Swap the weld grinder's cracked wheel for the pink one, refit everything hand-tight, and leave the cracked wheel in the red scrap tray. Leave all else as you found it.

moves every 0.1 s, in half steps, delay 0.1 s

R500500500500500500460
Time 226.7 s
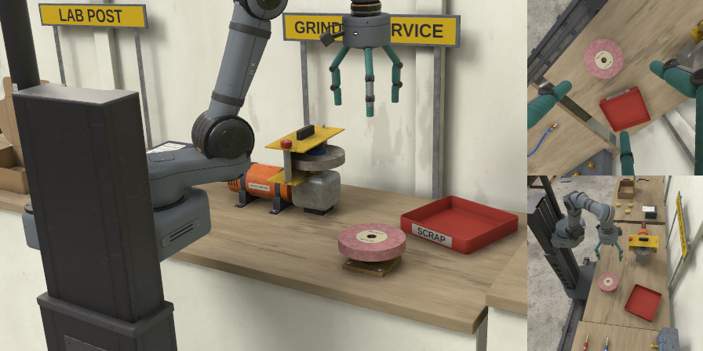C520 R547604631500600500417500555128e493539609

R491502512500518500460
R477508529500544500460
R464512549500568500460
R457516559500586500460
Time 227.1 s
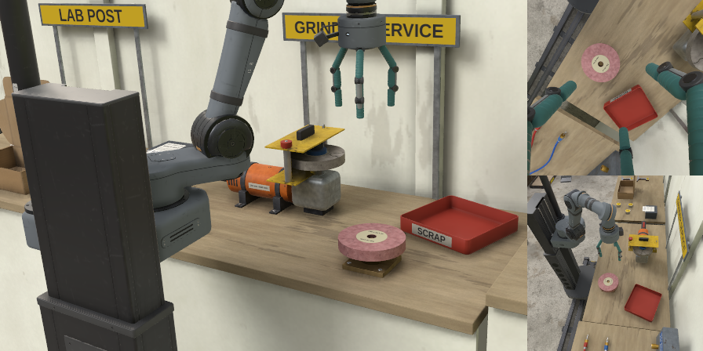C520 R544606635499600500431500572113e491538611

R453518561500594500460
R452518563500596500460
R452518563500596500460
R452520563500596500466
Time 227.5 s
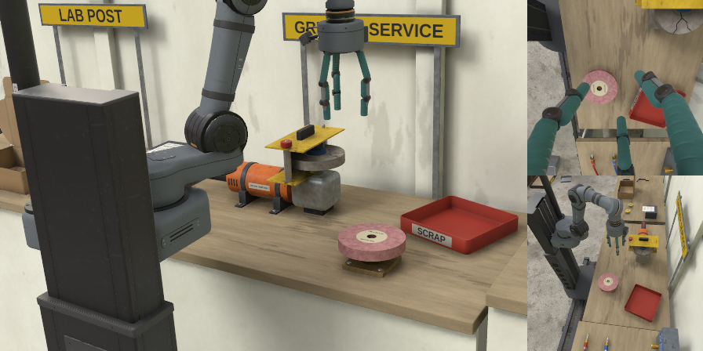C520 R533609649500600500493500600077e483537619

R453522564500596500500
R452524563500596500500
R452524563500596500500
R452524563500596500500
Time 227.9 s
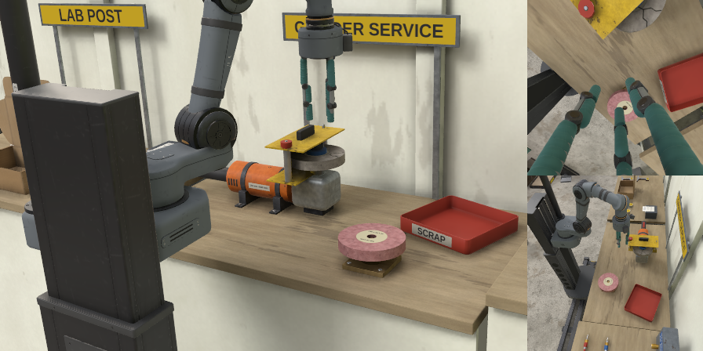C520 R523614663499600499560501580048e476537628

R452526563500596500500
R452528563502596499500
R452528563502596499500
R453530561500596500500
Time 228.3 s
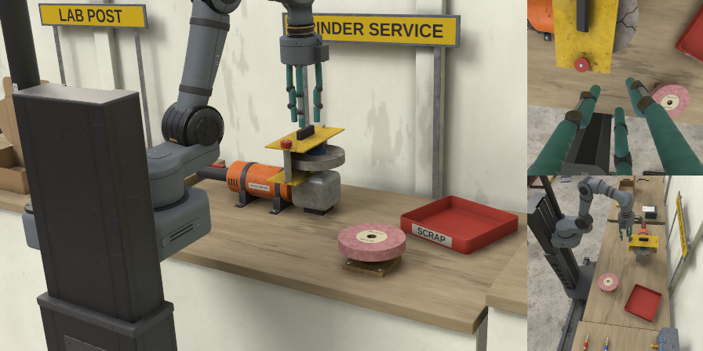C520 R513620676499600500598501520048e470538637

R460528557500586500500
R467522546500570500500
R478512528500544500500
R490506510500520500500
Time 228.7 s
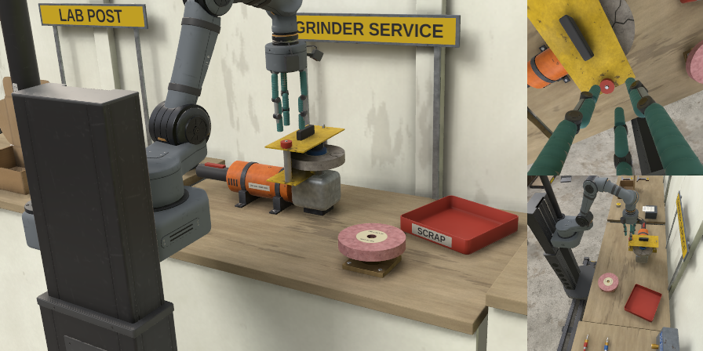C520 R504626687499600499593501463048e465540645

hold
hold
R500504503502498499495
R493526508
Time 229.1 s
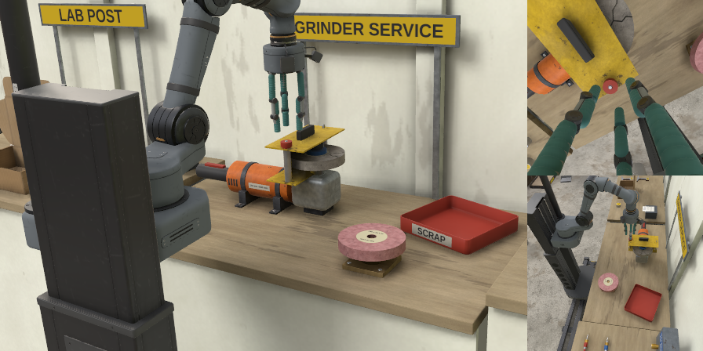C520 R504626688499600499591500459048e464540647

R488548511
R492556509
R498548504
R500526500
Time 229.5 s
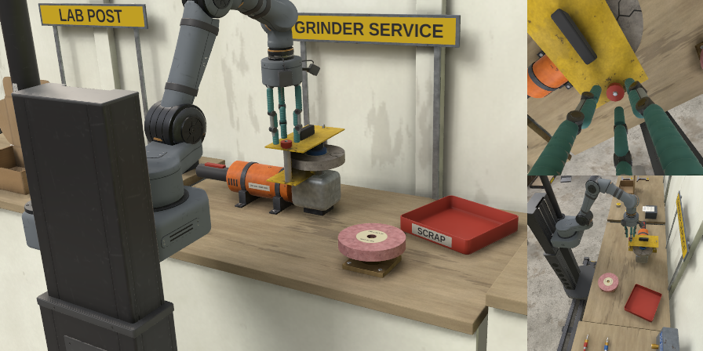C520 R502635690500600500591500460045e464541649

hold
hold
R500500500
hold
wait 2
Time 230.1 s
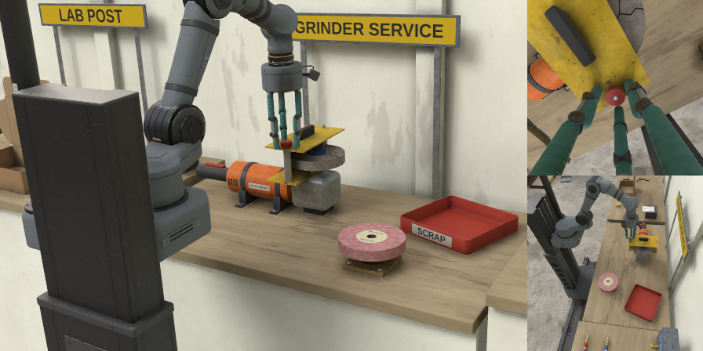C520 R502638690500600500592500460043e465542650

R500500500500500500476
hold
hold
hold
hold
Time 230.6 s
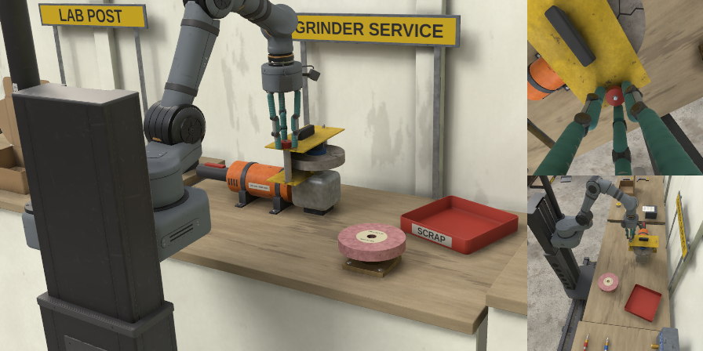C520 R502638690500600500592500460032e465542650

hold
hold
hold
R500500500500476500500
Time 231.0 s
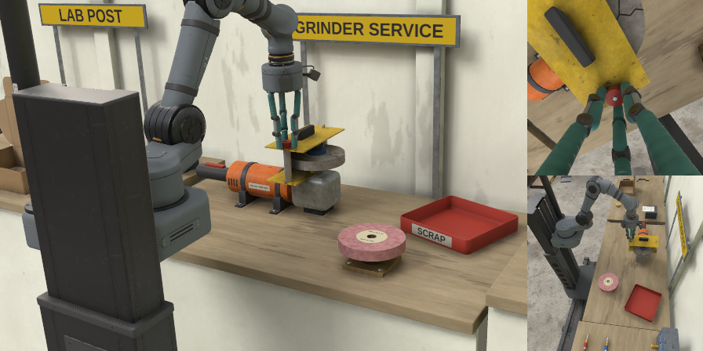C520 R502638690500600500592500460028e465542650

R500500500500434500500
R500500500500404500500
R500500500500394500500
R500500500500392500500
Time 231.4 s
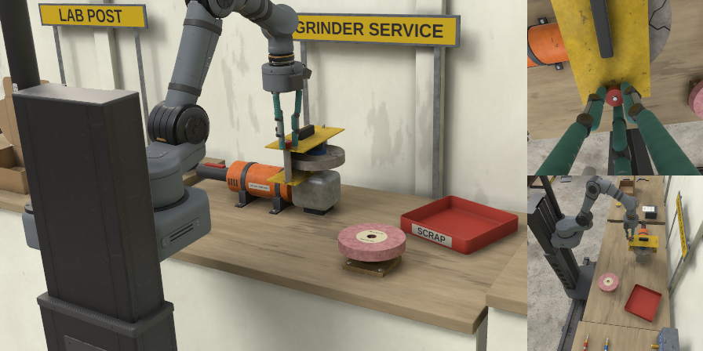C520 R502638690500600500600500500028e466541649

R498500501500392500500
R498500501500390500500
R498500501500392500500
R498500501500392500500
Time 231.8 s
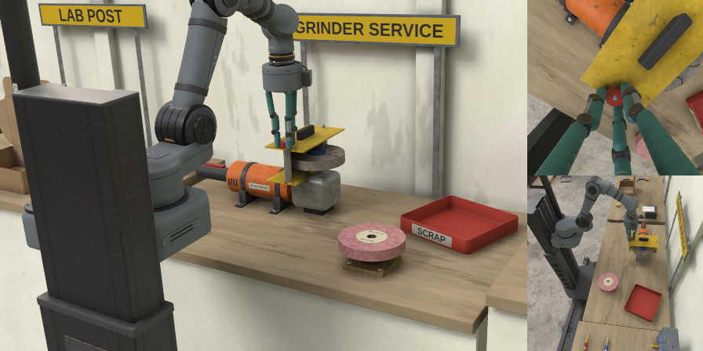C520 R502638690499600500561501579028e468541648

R498500501500392500500
R498500501502394499500
R498500501502392499500
R498500501500392500500
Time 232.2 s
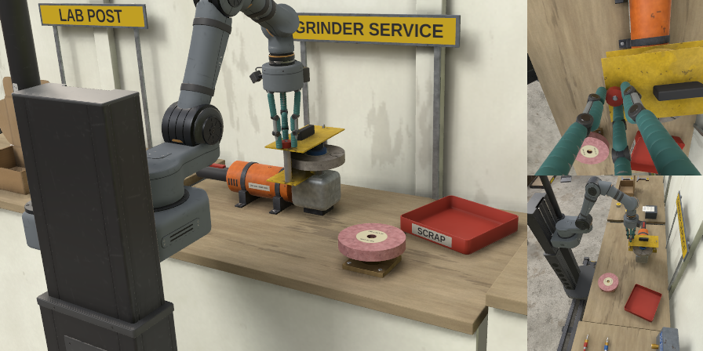C520 R502638690500600500486500599028e470541646

R498500501500392500500
R498500501500392500500
R498500501500392500500
R498500501502392499500
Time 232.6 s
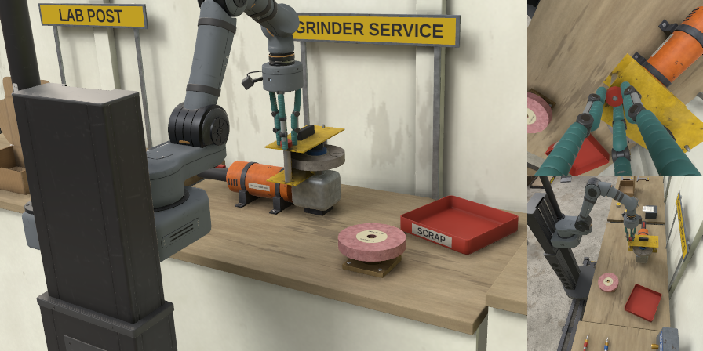C520 R502638690499600499425500566028e473541645

R498500501502392499500
R498500501500392500500
R498500501500392500500
R498500501500392500500
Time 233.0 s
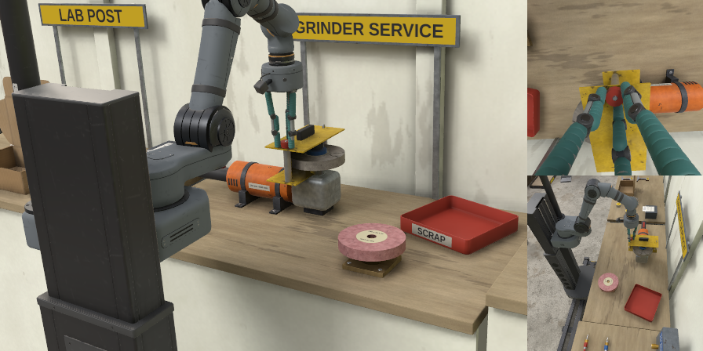C520 R502638690500600499400500491028e475541643

R498500501500392500500
R498500501500392500500
R498500501500392500500
R498500501500392500500
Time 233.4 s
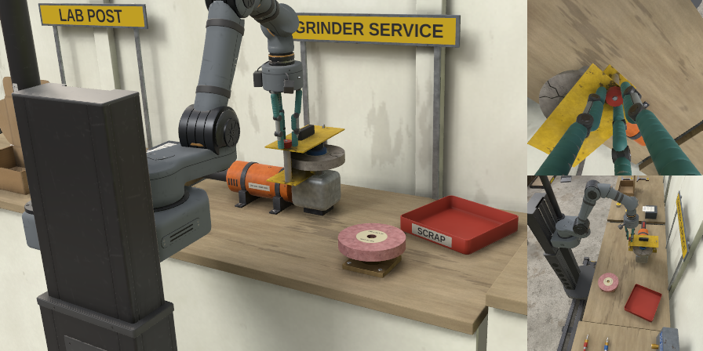C520 R502638690500600499445499416028e477541642

R498500501500392500500
R498500501500416500500
R498500501500458500500
hold
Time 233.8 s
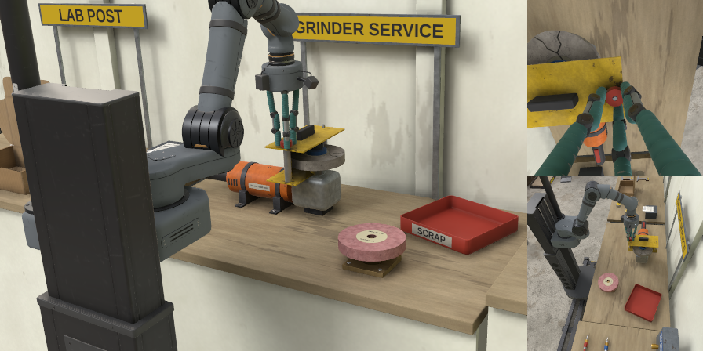C520 R502638690500600499510499400028e478542641

hold
R498500501500502500511
hold
hold
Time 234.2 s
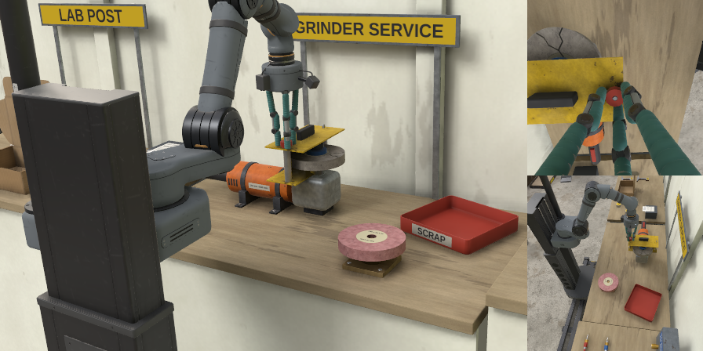C520 R502638690500600499511499401028e478542641

hold
R502500499500508500500
R502500499500546500500
R502500499500586500500
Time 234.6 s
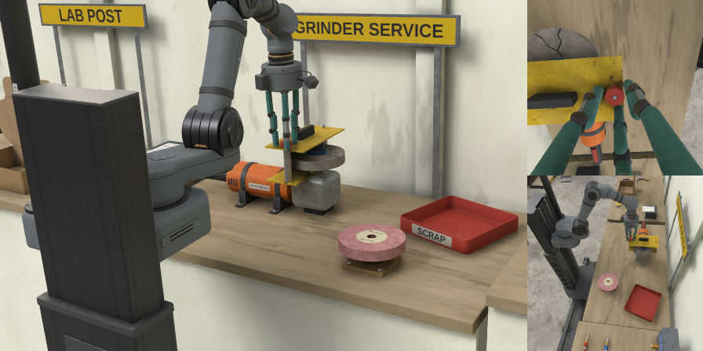C520 R502638690500600499509499400039e478542641

R500500500500604500500
R500500500500608500500
R500500500500608500500
R500500500500608500500
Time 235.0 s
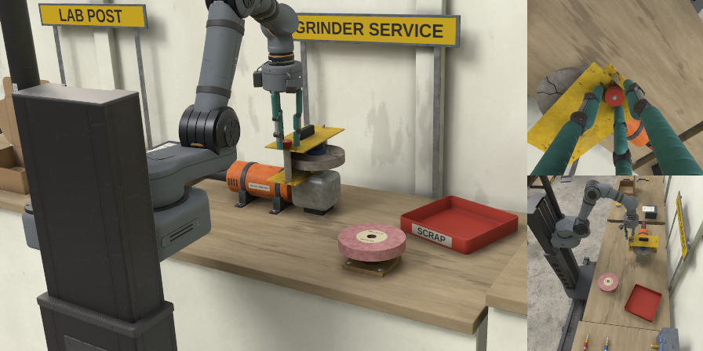C520 R502638690500600500434499425039e477541642

R500500500500608500500
R500500500500608500500
R500500500500608500500
R500500500500608500500
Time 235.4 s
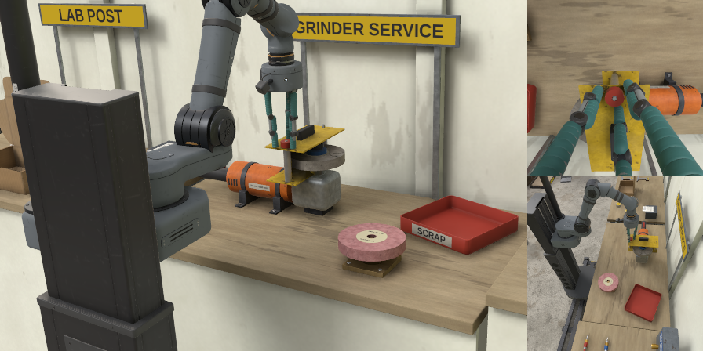C520 R502638690500600500400500495039e475541643

R500500500500608500500
R500500500500608500500
R500500500500606500500
R500500500500608500500
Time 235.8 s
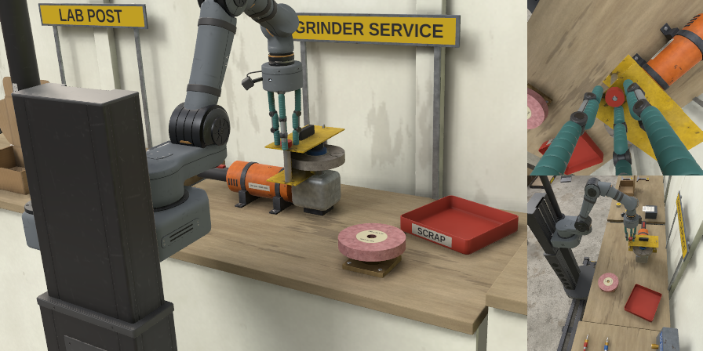C520 R502638690500600500428500569039e473540644

R500500500500608500500
R500500500500608500500
R500500500500608500500
R500500500500608500500
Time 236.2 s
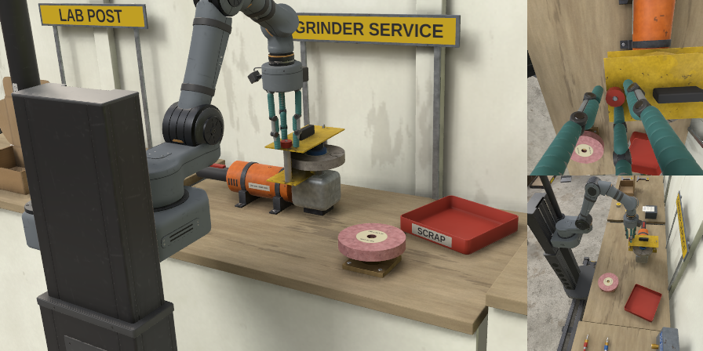C520 R502638690500600500500500600039e470540646

R500500500498606501500
R500500500498606501500
R502500499500608500500
R500500500499608498500
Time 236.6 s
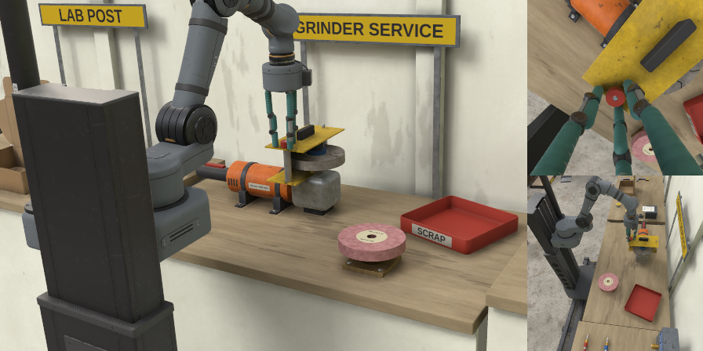C520 R502638690499600500572501570039e468541648

R500498500499608498500
R500500500500608500500
R500500500500608500500
R500500500500600500500
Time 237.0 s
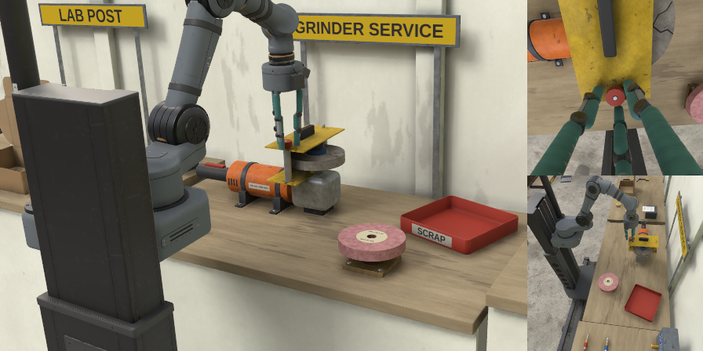C520 R502638690499600500600501497039e466541649

R500500500500564500500
hold
hold
hold
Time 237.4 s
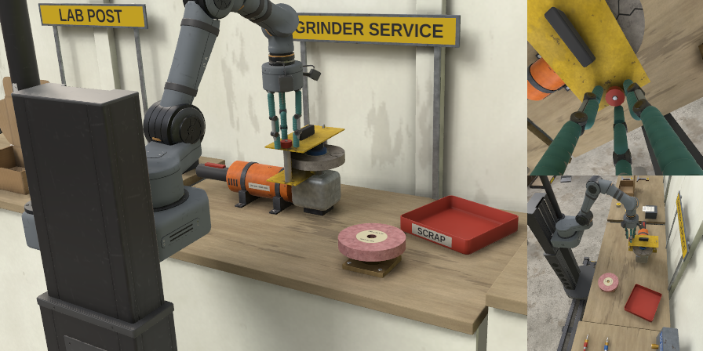C520 R502638690499600500591501459039e465542650

R500500500499500498485
hold
hold
hold
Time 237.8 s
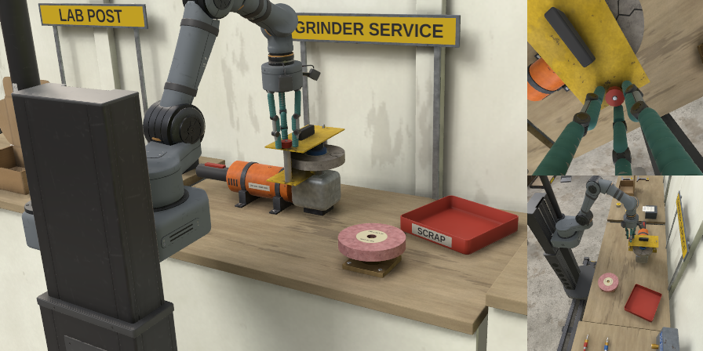C520 R502638690500600500591500459033e464542650

hold
hold
R500500500500492500494
R500500500500456500500
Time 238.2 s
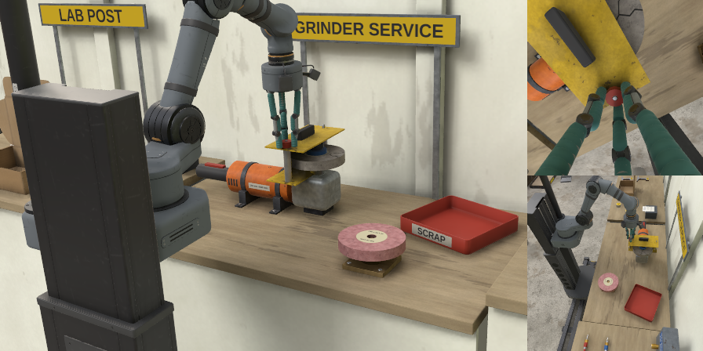C520 R502638690500600500592500460028e464542650

R500500500500416500500
R500500500500394500500
R500500500500392500500
R500500500500392500500
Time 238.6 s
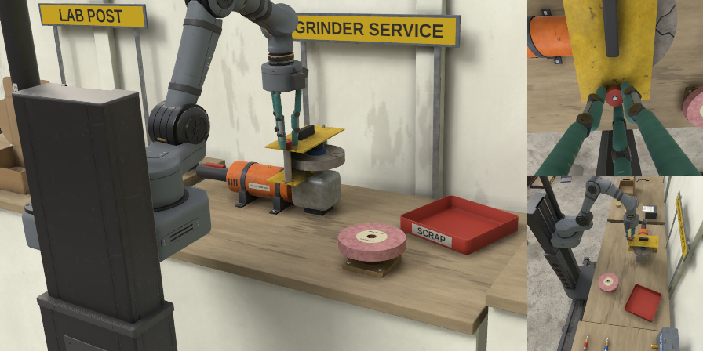C520 R502638690500600500598500521028e466541649

R500500500500392500500
R500500500500392500500
R500500500500392500500
R500500500500392500500
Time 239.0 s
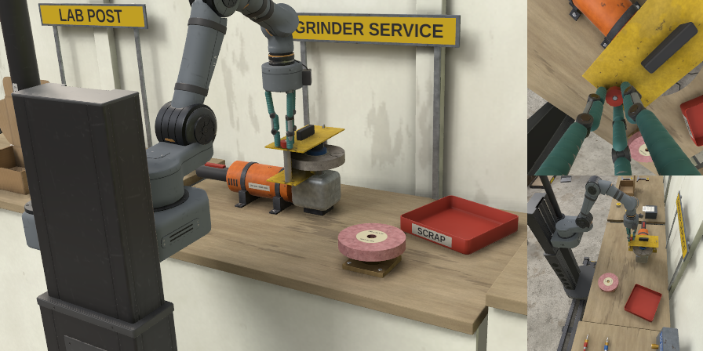C520 R502638690500600500561500579028e468541648

R500500500500392500500
R500500500500392500500
R500500500500392500500
R500500500500392500500
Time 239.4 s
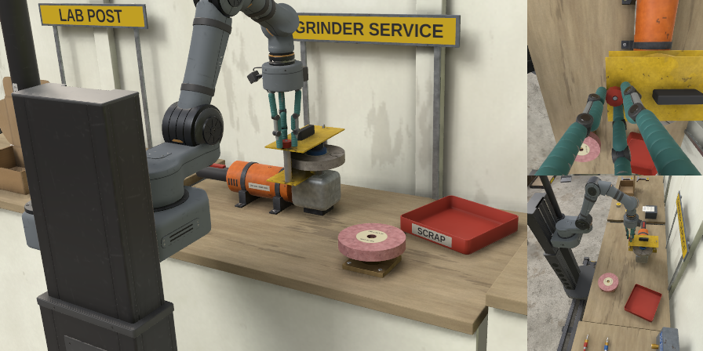C520 R502638690499600500475500597028e470541646

R500500500500394500500
R500500500500394500500
R500500500502392499500
R500500500502390499500
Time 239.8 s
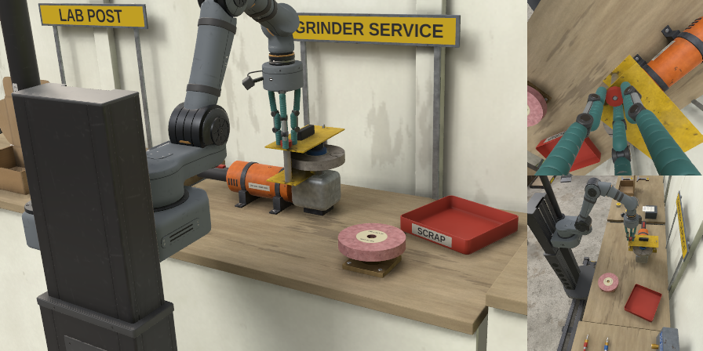C520 R502638690499600499413500550028e473541645

R500500500500392500500
R500500500500392500500
R500500500500392500500
R500500500500392500500
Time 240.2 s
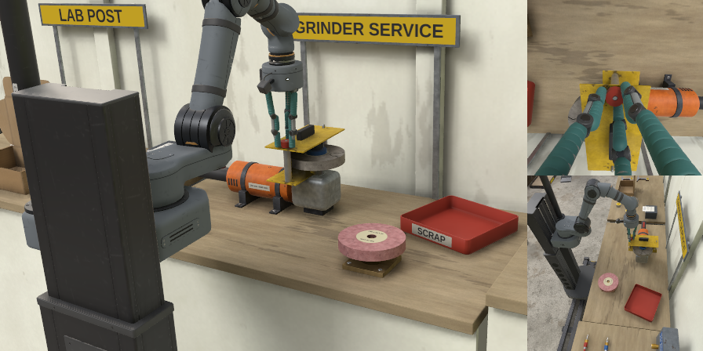C520 R502638690499600500404499471028e475541643

R500500500500392500500
R500500500502392499500
R500500500502394499500
R500500500500392500500
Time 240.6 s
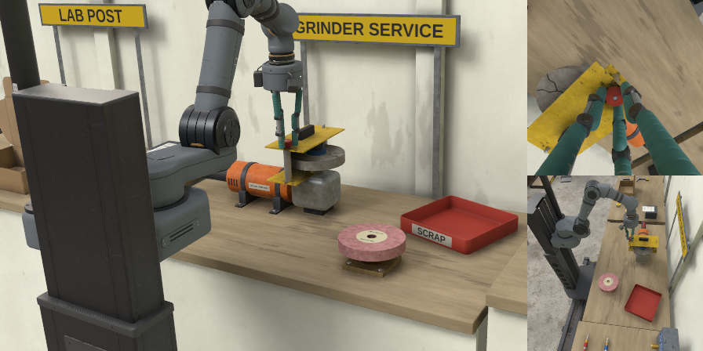C520 R502638690500600500445499416028e477541642

R500500500500398500500
R500500500500436500500
hold
hold
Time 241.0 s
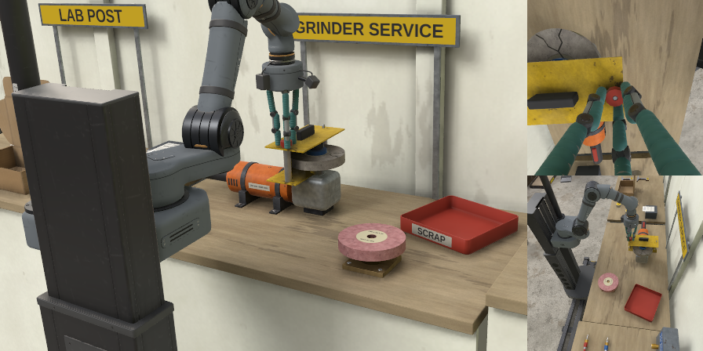C520 R502638690499600500510500401028e478542641

R500500500500500500500
hold
R500500500500500500510
hold
hold
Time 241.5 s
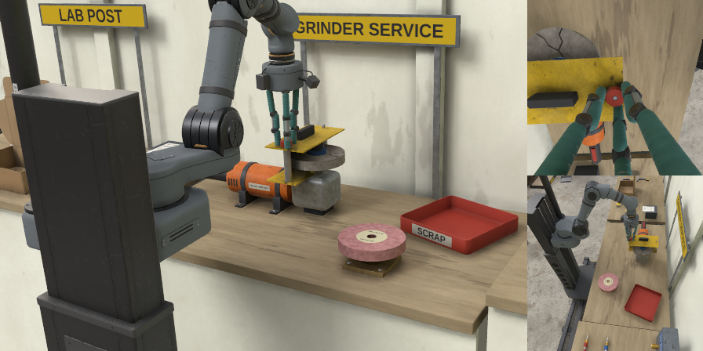C520 R502638690499600500511500401033e478542641

hold
R500500500500508500500
R500500500500544500500
R500500500500584500500
